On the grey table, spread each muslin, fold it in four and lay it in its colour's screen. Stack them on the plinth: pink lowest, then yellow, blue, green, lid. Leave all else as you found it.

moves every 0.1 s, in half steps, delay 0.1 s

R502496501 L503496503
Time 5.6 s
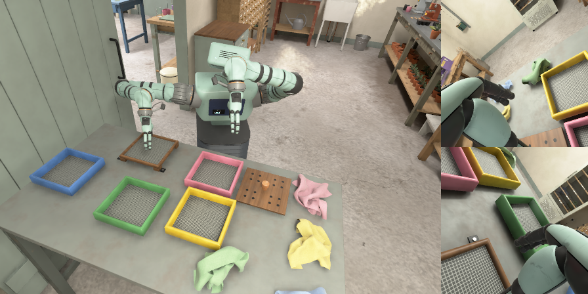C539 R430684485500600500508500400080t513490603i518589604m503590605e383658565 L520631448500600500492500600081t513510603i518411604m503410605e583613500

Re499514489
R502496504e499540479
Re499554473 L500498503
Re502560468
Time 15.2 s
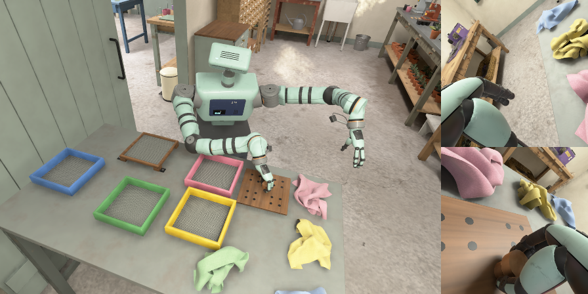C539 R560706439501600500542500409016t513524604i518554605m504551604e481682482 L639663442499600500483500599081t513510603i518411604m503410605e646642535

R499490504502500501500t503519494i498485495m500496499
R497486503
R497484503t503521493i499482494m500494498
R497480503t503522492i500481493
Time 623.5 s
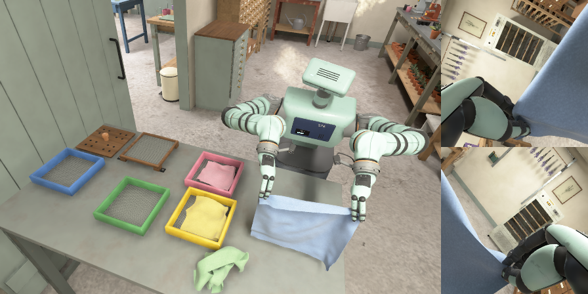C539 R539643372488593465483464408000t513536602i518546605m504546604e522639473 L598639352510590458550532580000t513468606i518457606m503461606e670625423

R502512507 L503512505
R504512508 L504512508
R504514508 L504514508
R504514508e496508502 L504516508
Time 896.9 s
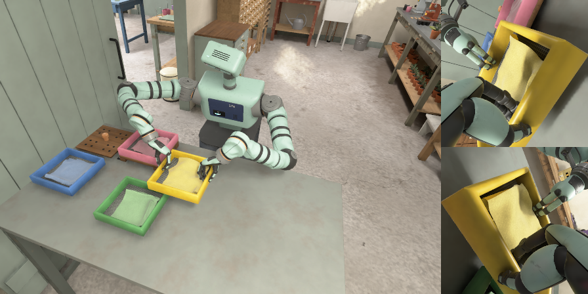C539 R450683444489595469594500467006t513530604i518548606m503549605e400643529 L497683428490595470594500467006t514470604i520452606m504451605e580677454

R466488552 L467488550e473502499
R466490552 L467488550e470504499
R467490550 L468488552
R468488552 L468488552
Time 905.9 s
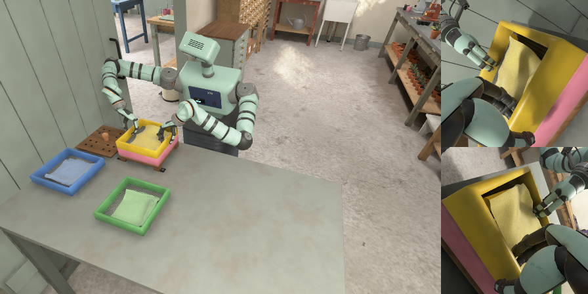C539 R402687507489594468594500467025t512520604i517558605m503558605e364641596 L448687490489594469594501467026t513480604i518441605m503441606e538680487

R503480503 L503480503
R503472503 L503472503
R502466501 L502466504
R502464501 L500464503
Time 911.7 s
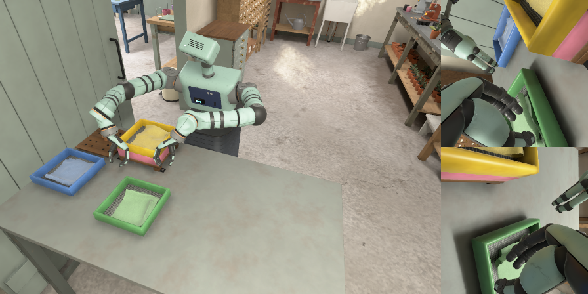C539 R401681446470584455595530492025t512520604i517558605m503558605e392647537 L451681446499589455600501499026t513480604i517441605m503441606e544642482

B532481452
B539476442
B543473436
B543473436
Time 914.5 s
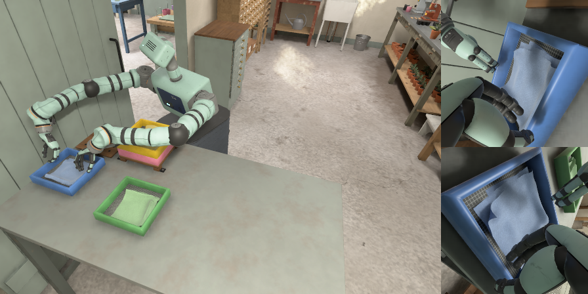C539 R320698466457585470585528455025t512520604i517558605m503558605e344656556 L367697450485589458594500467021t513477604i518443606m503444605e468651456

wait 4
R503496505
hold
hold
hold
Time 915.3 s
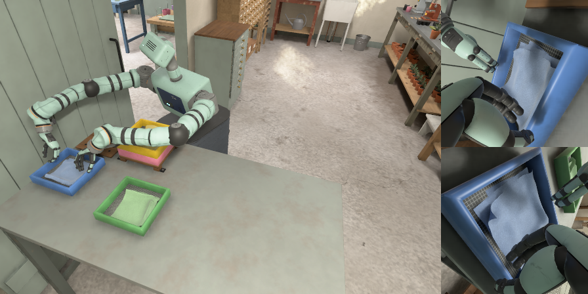C539 R320697467457585470585528455025t512520604i517558605m503558605e344656556 L367697450485589458594500467021t513477604i518443606m503444605e468651456

R503502503 L502502501
R503508503 L502508501
R503512503 L502514501498502499500
R505516504 L502518504
R505520504499500502500 L502520504
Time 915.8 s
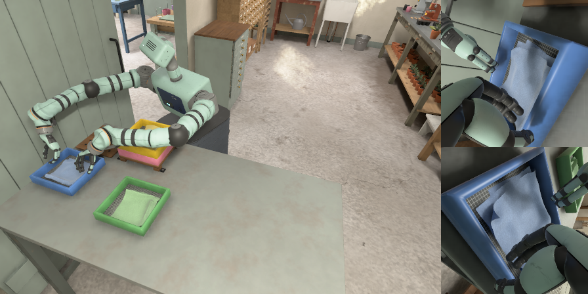C539 R320700466457585470585528455025t512520604i517558605m503558605e344657556 L367700450485589457594499466021t513477604i518443606m503444605e468653456

R503518503 L502518501
R503512503 L502512501
R503508503 L502508501
hold
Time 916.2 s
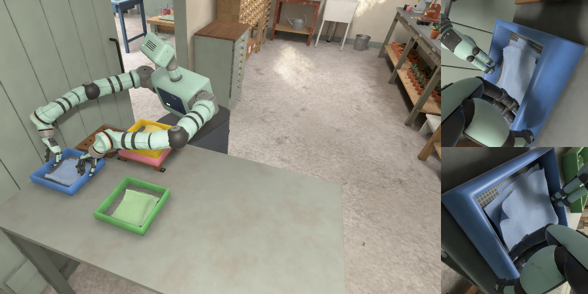C539 R320704466456585470585528455025t512520604i517558605m503558605e344660557 L367704450485589457594499466021t513477604i518443606m503444605e467655456

hold
L503496503
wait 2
Rt500503500i500497500m500497500 Lt500498500i500504499m500502500
Rt500505500i500495500m500495500 Lt500495500i500507499m500504500
Lm500505500
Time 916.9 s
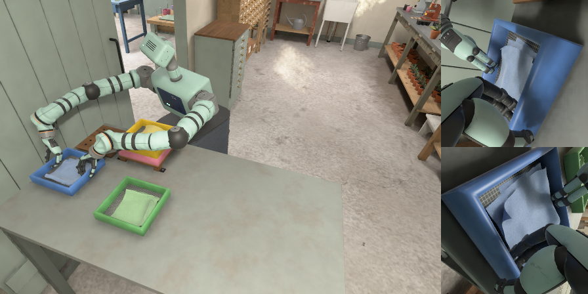C539 R320705466456585470585528455024t512521604i517558605m503558605e344660557 L367705450485589457594500466021t513477604i518444606m503444605e468655456

Rt500505500i500495500m500495500 Lt500496500i500504500m500505500
Rt500504500i500495500m500495500 Lt500496500i500504500m500505500
Rt500504500i500495500m500497500 Lm500505500
Rt500504500i500500499m501500500 Lt499500500i500499500m500503500
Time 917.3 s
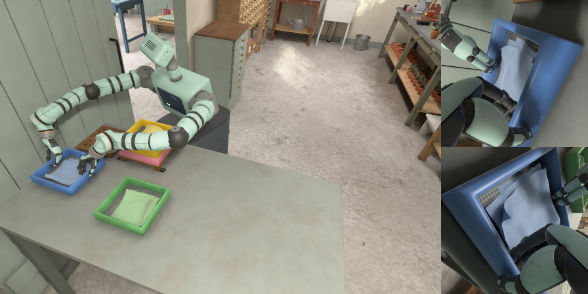C539 R320705466456585470585528455013t512526605i517552606m503552606e344660556 L367705450485589457594500466011t513473604i518450605m503449605e468655456

Rt500505500i500501499 Lt501492497i500506498m500502498
Rt501509497i500492497m500495498 Lt502482493i499512495m500505497
Rt502517493i499484495m500490496 Lt503474488i499517492m500508495
Rt503524488i499479492m500488495 Lt503476489i499516493
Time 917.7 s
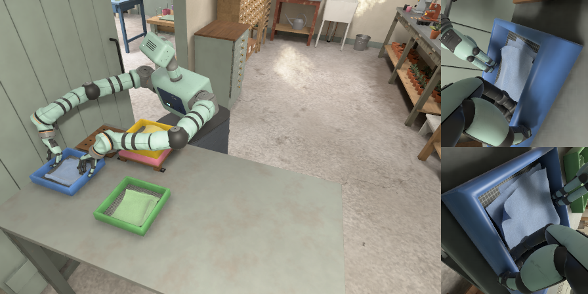C539 R320705466456585470585528455009t513530605i518551605m503552606e344660556 L367705450485589457594499466007t513471604i517451605m503451605e468655456

Lm501509496
Ri500483493 Li500516493
R502496504t503525488
hold
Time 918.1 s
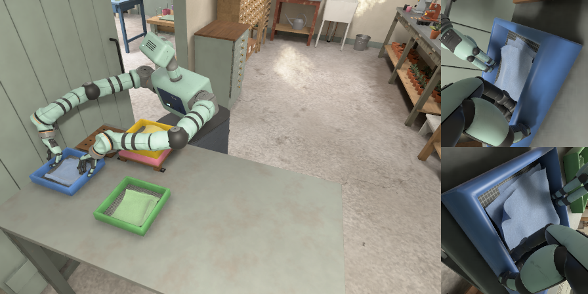C539 R320705466457585469585527455007t514529604i520549605m503550605e344660557 L367705450485589457594500466006t514470604i521452605m504451605e468655456

hold
hold
R502494504 L504496501
R502492504 L504492501
R500488503 L503488503
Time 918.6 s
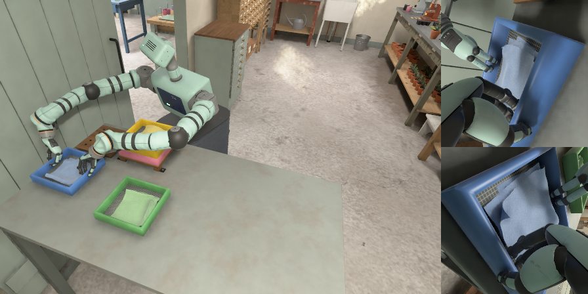C539 R321704466457585469585527455007t514529604i522549605m503550605e343660557 L367704450485589457594500466006t515470604i522452605m504451605e468655456

R499484504 L503484503i494517492
R502482504 L504482501
R502482504 L504484501
R501484506i495482492 L506484502
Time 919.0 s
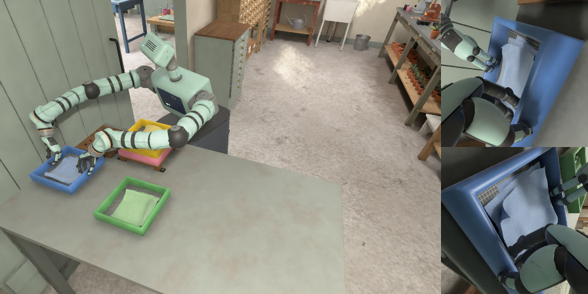C539 R321702466457585469585527455007t514529604i522549605m503550605e344659557 L367702450485589457594500466006t516471604i525453605m504452604e468654456

R501484506 L506484502
R500486503 L504486501t501476489i491518491m500507497
R500488503i503483494 L503490503
R502492504500502500500
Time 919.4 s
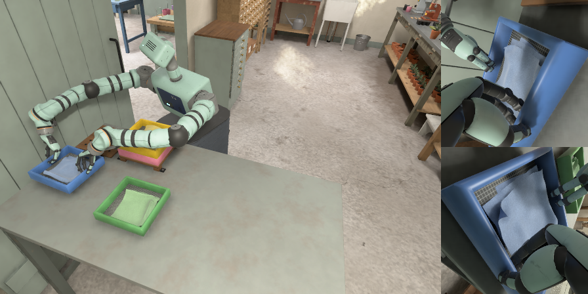C539 R320700466457585469585528455007t513530604i513549605m503550605e343657557 L367700450485589457594500466006t513470604i522452605m504451605e468652456

R502494504 L503494503t505476490i497518492m500509496
hold
Lt505476489i500516492
Rt501525488i503482492 Li502515493
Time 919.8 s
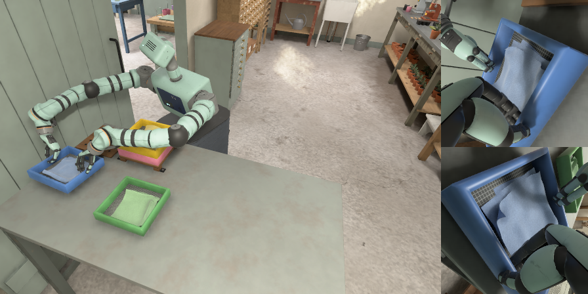C539 R320699466457585470585527455007t513530604i513549605m503550605e344657557 L367699450485589457594500466007t512470604i514452605m503451605e468652456

hold
Li496518492
Lt503477489i500517492
hold
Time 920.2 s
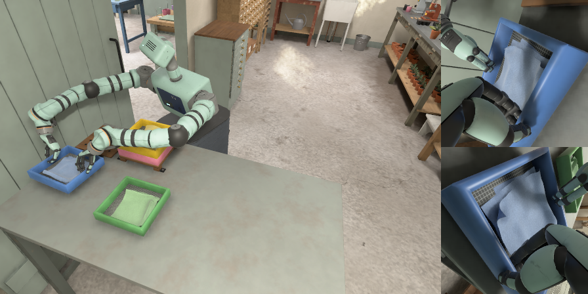C539 R320699466457585470585527455007t513530604i514549605m503549605e344657556 L367699450485589457594500466006t514470604i517451605m503451605e468652456

hold
hold
Rt500525488
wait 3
R502498504
R502502501501500498500 L503498503501498498500
R502504501501498498500 L503500503
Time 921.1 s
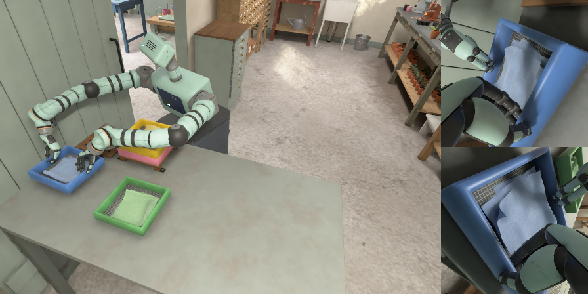C539 R320700466457585470585527455007t513530604i514549605m503550605e344657557 L367699450485589457594500466006t514470604i517451605m503451605e468652456

R502504501501498498500t499525488m501492497 L504500501500498497500t502477489m501510495
R502504501501500498500 L503500503501498496500
R502504501501500498500 L503500503501496496500
R502504504501498498500 L503500503
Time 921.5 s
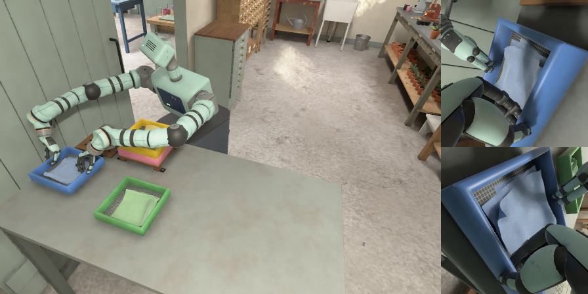C539 R320702466459586470586525456007t512530604i514549605m504550605e345658554 L367700450488590458595497468006t514470604i517451605m504451605e467652457

R502504504501498498500 L503500503501498498500
R503504503501500498500 L505502504
R502504504 L503504503500500497500
hold
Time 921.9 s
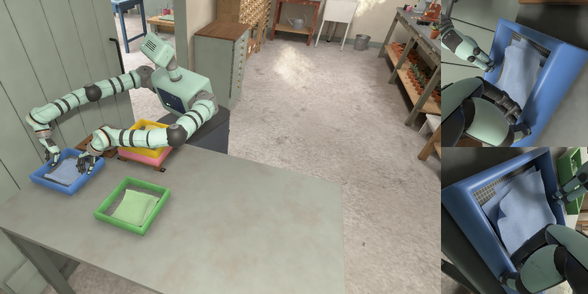C539 R320704465462587470587524457007t512530604i514549605m504550605e347659552 L367702450490590458595497469006t514470604i517451605m504451605e466652457

R503498505 L503498503500500500500
Rt499524488i503481491
hold
hold
R502498507500502503500t499518493i503485494m500494498 L504496501499500502500t501484494i499512496m500507497
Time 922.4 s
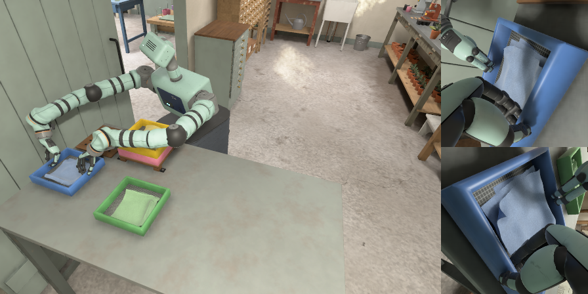C539 R320704465462587470587524457007t512529604i514549605m504549605e348659551 L367702450490590459595496468006t514470604i517451605m504451605e466653457

R502498510498502506500t499506498i501496499m500498499 L504496501497502503500t500495499i500504499m500502499
R500498513498504509500t500499500i499501500m500501500 L502496501498504506500t500501500i500499500m500499500
R501500514498504509500t500499500i498501500m500502500e486496517 L502498501498504506500t500502500m500499500
R502502510t500498500i499501500m500502500 L503502500t500502500i500499500m500499500
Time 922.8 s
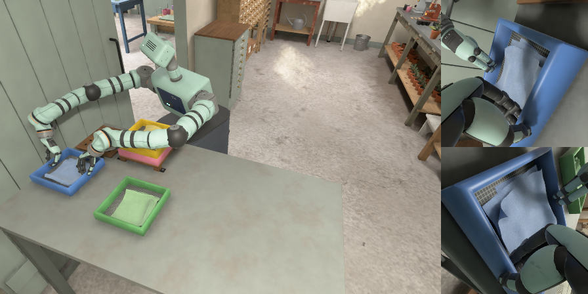C539 R320704466457585470585527455010t512528604i514551605m503551605e344659556 L367702450486590458594499467010t514471604i517449605m504449606e467654456

R502502507t500498500i499501500m500502500 L503504500499500502500t500503500i500498500m500498500
R502504504t500496500i499503500m500503500 L504506501i500498499m500498499
R502504504i499503499 L503506503
R503502503i500502499 L502506501
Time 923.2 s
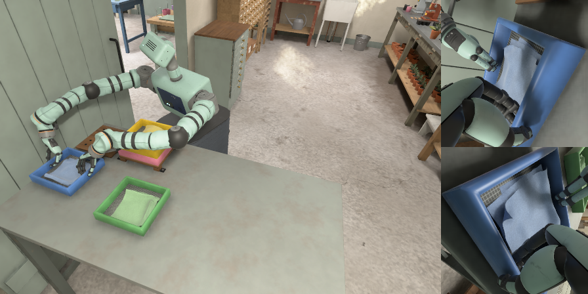C539 R320705467456585470585528455014t512526604i513553606m503554606e343659557 L367703450485589457594500466014t513474604i517447605m504447606e468654456

R503502503t501499500i501501500 L502504501
R505502504i502501500 L503504503e493502502
R505500504i503501501 L502504504t500501500
R503500503 L500502503
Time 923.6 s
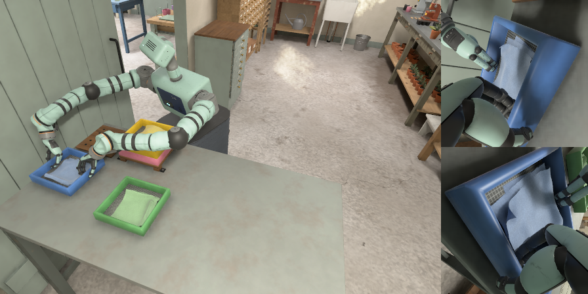C539 R320707467456585470585528455018t512524604i514555605m503555606e343660557 L367706449485589457594500466015t513474604i517447604m504446605e467655456

Ri503500500 L502502501i500500501
Ri501500500
Ri501500500 Lt499501501
Ri501501500
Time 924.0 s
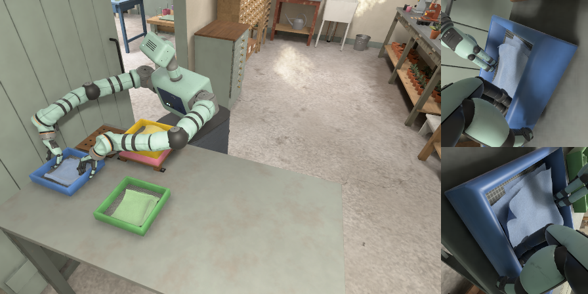C539 R320707467456585470585528455018t512524604i517554605m503555606e343660557 L367706449485589457594500466017t513476605i517447605m504446605e467655456

hold
Li500499500
Ri501502501
Rt500502501i501500501m500496500 Lt500495500i500503500m500502501
Rt500504501i500497501m500494500 Lt500493500i500505500m500504501
Rt500504500i500496500 Li500506500m500505500
Rt500506500i500495500m500494500 Lt500493500i500501500m500501500
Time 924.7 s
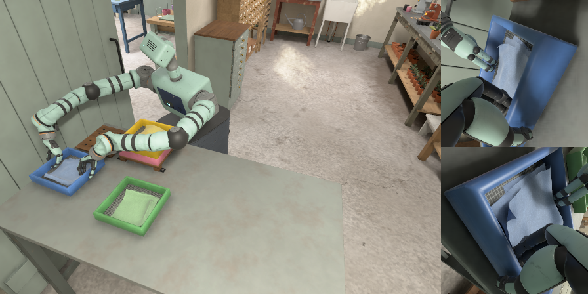C539 R320707467456585470585528455015t512525605i518553605m503553606e343660557 L367706450485589457594500466013t513473605i517448606m504447606e467655456

Rt500506499i500499499m500499499 Lt500497499i500503499m500502499
Rt500501500i500499500m500498499 Lt501487496i500510497m500506498
Rt501511496i500493497m500495497 Lt502478490i499517494m500510496
Rt502519492i499486495m501491496 Lt503472486i499521491m500512495
Rt503526488i499482492m501489495
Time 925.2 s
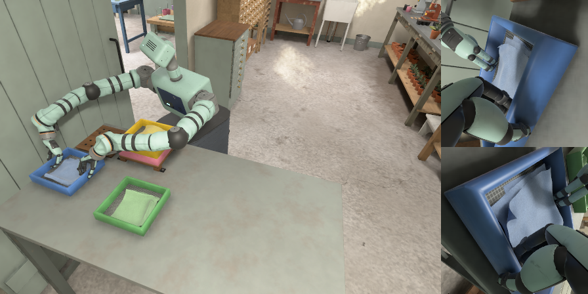C539 R320707467456585470585528455008t513530604i517550605m503550605e343660557 L367706450485589457594500466006t512468605i517450606m503449606e467655456

hold
Rt503524489
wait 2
Rt502521491i500485494m500490496
Rt502517493i500488496m500492497
Rt502518493
Rt502521491i499485494m500491496
Rt503524489i499483493m501489496
R502494504 L503494503
R502490504 L503490503
R503486503m500490495 L503486503
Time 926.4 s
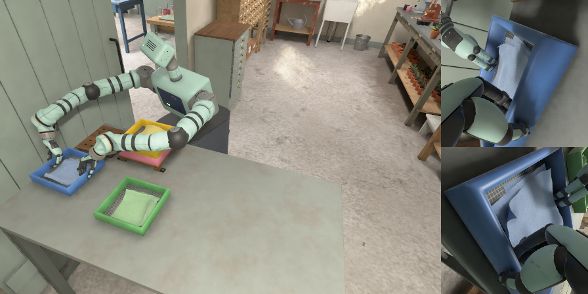C539 R320707467457585470585527455007t514530604i519550605m504550606e343660557 L367706450485589457594500466006t512468605i517450606m503449606e467655456

R503482503 L503482503
R503480503502502501500t501522491i498486494m500491496 L503482503
R502482504t501517493i498489496m500493497 L503482503
R503484503499502502500 L502482501
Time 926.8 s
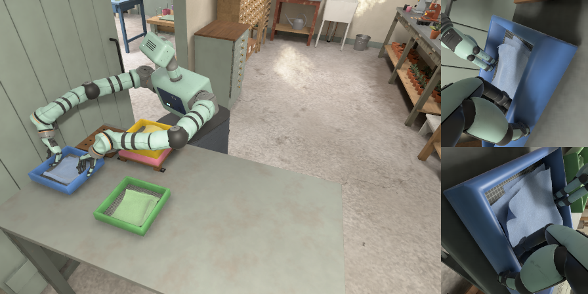C539 R320704467456585470585528455007t513529604i518550605m504550606e343658557 L367704450485589457594500466006t512468605i517450606m503449606e467654456

R503482503499502502500t501519492i499488495m500492496 L502482501
R503484503t501518493m500493497 L502486504
R503488503 L502488504500502500500
R503492503i499489496
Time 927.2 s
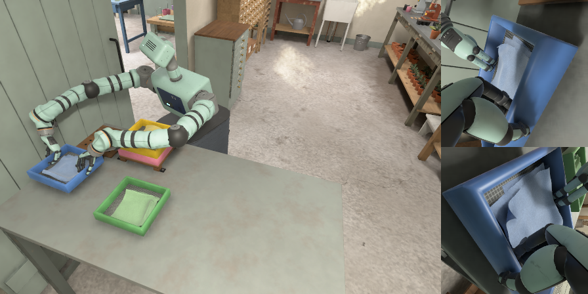C539 R320701467456585470584528454008t513529604i518549605m503550605e343657557 L367701450485589457594500466006t512468605i517450606m503449606e467653456

hold
hold
R505484504 L505484504
R507472503 L507470503500498500500
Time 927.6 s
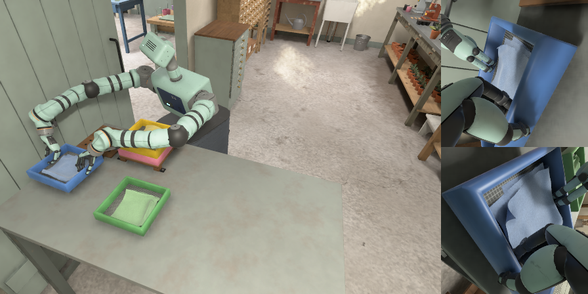C539 R320701466456585470584528454008t513529604i517549605m503550605e343657557 L367701450485589458594500465006t512469605i517450606m503450606e468652456

R512458504 L511458506
R512450504502500501500t502519492i500488495 L512450507
R512446504500498500500t502522490i500486494m501492496 L512444507500498500500
R513448506500498500500t503524489i500485493m501491496 L513444506
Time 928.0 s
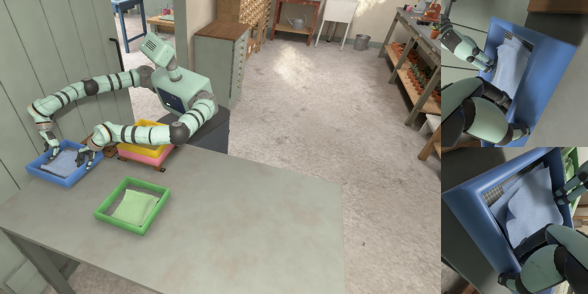C539 R321693467456585470585528454008t512529604i517549605m503550605e343653557 L368693450485589457594500466006t512469605i517450606m503450606e469648456

R515448507t503525488i499484493 L515446507501498498500
R519450508m500491496 L518448509
R522450510e503472500 L521450512
R526452513e500472503 L526450513
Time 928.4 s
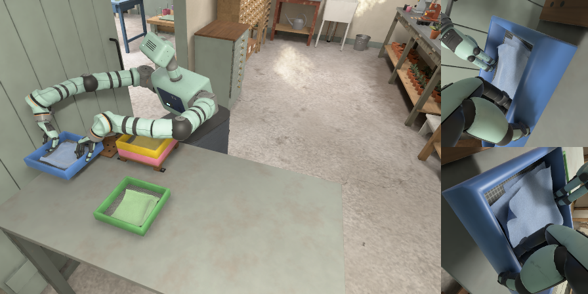C539 R324682467457585470585527455007t513529604i518549605m504550605e343648558 L371682451486590458595499468006t512469605i517450606m503450606e472642456

R526452513e503476503 L526450513e516472500
R524454512 L523452513
R520462511 L518462509
R514474509 L512474507
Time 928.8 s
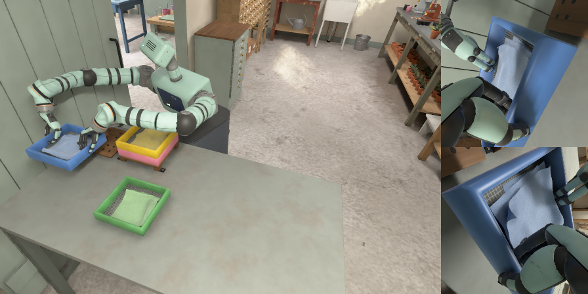C539 R330672470457585469585527455007t513529604i517549605m504550605e342641561 L376671454486589458595500467006t512469605i517450606m503450606e477635456

R507486503 L508484506
hold
R503496503
hold
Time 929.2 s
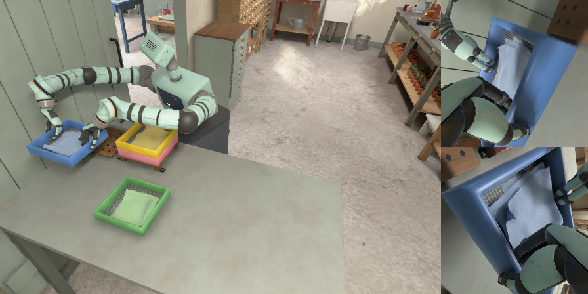C539 R331670470457585470585527455007t513529604i517549605m504550605e342640561 L378669454486590458595499467006t512469605i517450606m503450606e478634456

hold
hold
B493503504
L502496501 B481509511
B468515518
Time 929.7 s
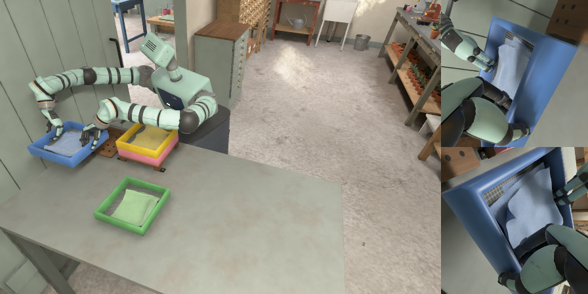C539 R335671469458585469586527457007t513529604i517549605m504550605e346640562 L382670454488590458595499469006t512469605i517450606m503450606e484634458

B458519524
B451523529
B447524531
B447524530
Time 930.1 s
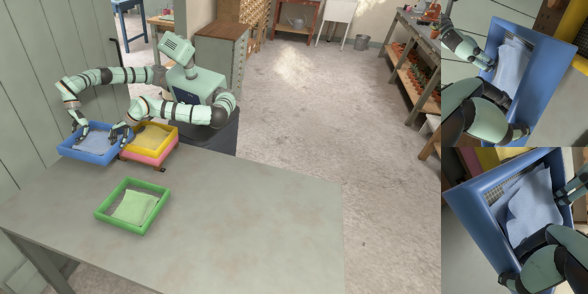C539 R368669470460585465589527464007t513529604i517549605m503550605e369640562 L416669458490590457597500477006t512469605i517450606m503450606e515634470

B452522527
B461518523
B472513517
B484507509
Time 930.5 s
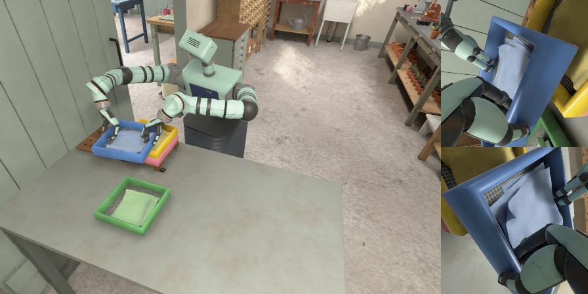C539 R392669471462585463591528470007t513529604i517549605m504550605e386640562 L441668463493589456599500483006t512469605i517451606m503450606e536634480

hold
hold
hold
hold
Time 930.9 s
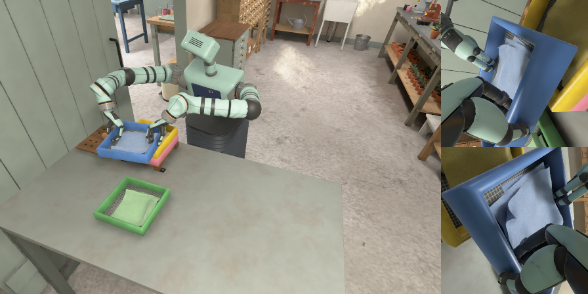C539 R394670471463585463592527471007t513529604i517549605m504550605e390641563 L443670463494590456599499484006t512469605i517450606m503450606e541635483

hold
hold
R500498503502502501500
hold
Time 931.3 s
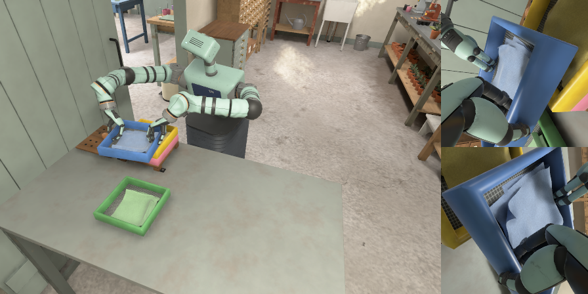C539 R395669472463585463592527471007t513529604i517549605m503550605e390640563 L443669464493590456599499484006t512469605i517450606m503450606e542634483

hold
hold
hold
R505496517 L504496514500502500500
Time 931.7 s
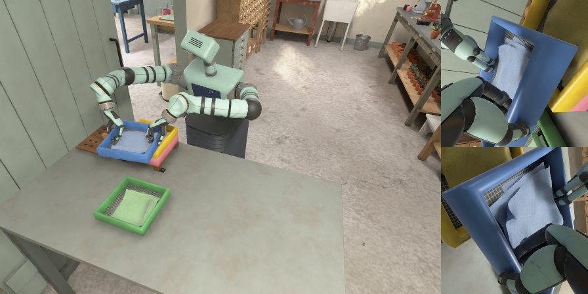C539 R394669472463585463592527471007t513529604i517549605m503550605e390640563 L443669464494590456599499484006t512469605i517450606m503450606e541634483

R507498529499504502500 L507498523500504500500
R509498543500508500500 L506496533500504500500
R511498553502508501500 L507496542500506500500
R513498554502508501500 L510498544500508500500
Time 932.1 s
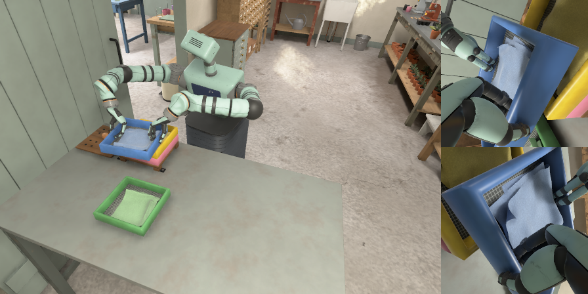C539 R396670478461585464590527467007t513529604i517549605m503550605e386640569 L444669469492590456598499481006t512469605i517451606m503450606e543634483

R513500554500508500500 L510498544500506500500
R513500554500508500500 L509498543500506500500
R511498556502508501500 L509498543500508500500
R513498554502508501500 L510498544501508498500
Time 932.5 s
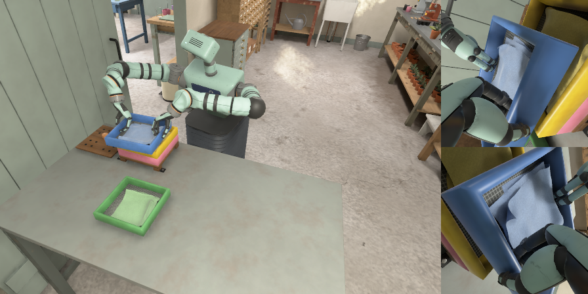C539 R398670490459585466588528462007t513529604i517549605m503550605e379639580 L446670478490589456597500476006t512469605i517451606m503450606e545633483

R513500554502508501500 L510498544501506498500
R513500554501508498500 L510498542500506500500
R511498553501506498500e490490538 L510498542500508500500
R510498542502506501500 L508498535
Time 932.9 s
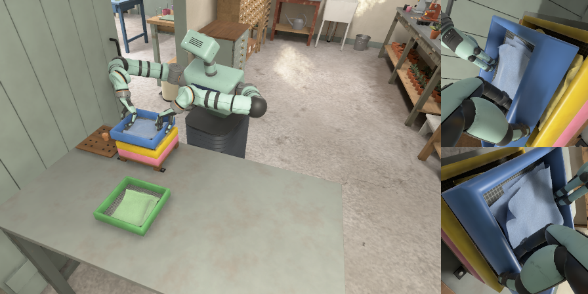C539 R401671502458585468587527458007t513529604i517549605m503550605e375637590 L448670487487589457596499471006t512469605i517451606m503450606e547632484

R507496529 L507496523500504500500
R506498515 L504498511
R502498504502502501500
hold
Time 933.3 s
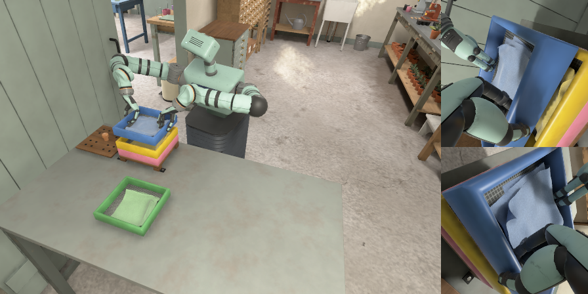C539 R402671507457585469586527456007t513529604i517549605m503550605e374636596 L448671491486589457595499468006t512469605i517451606m503450606e547632484

hold
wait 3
Rt502525489i500485494
hold
R502496501
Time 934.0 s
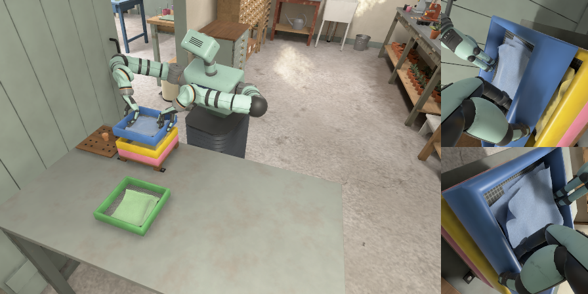C539 R402671507457585470585528456007t513529604i518549605m504550605e374636596 L448671491486589457595499468006t512469605i517451606m503450606e547632484

hold
hold
R502502501 L503500503
R502508501 L503506503
R503514500 L503512503500498500500
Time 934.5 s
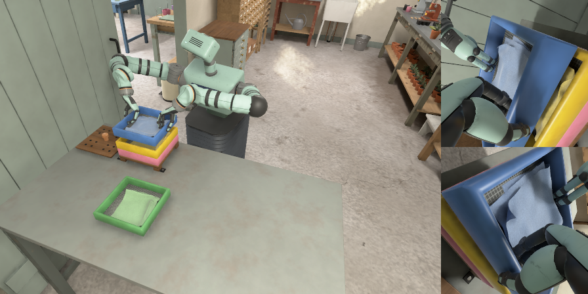C539 R402671507457585470585527456007t513529604i519549605m504550605e374636596 L448671491486589457595499468006t512469605i517451606m503450606e547632484

R503516500499498502500 L503514503
R502512501 L503512503
R502506501 L502506504497500500500
R502502501
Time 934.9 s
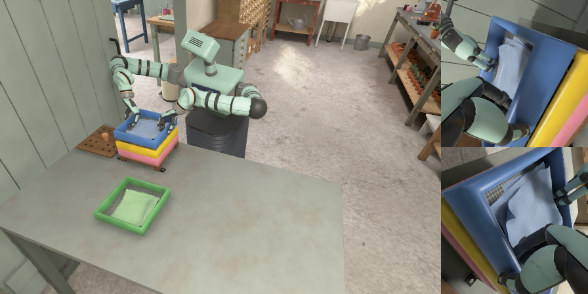C539 R402675506457585468586527457007t513529604i519549605m504550605e374638596 L449675491487589457595499469006t512469605i517451606m503450606e547634483

hold
L502496501
hold
hold
hold
